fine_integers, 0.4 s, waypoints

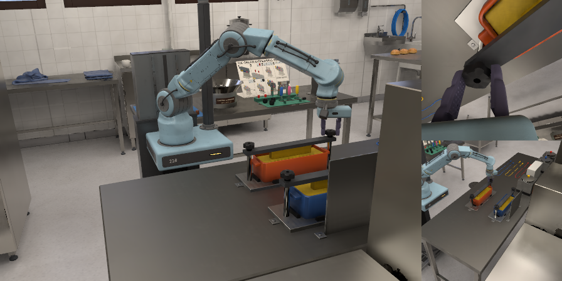R 522 414 136, 0 0 -100, -45 -89 0, 35. Base. Camera 1532 -317 533, -90 29 -33, 32 95 -4
52160,41421,13622,-30536,7328,-31,3509,0,0,0

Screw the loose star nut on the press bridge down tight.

51857,41620,13622,-29688,10245,-31,0,0,-1,0
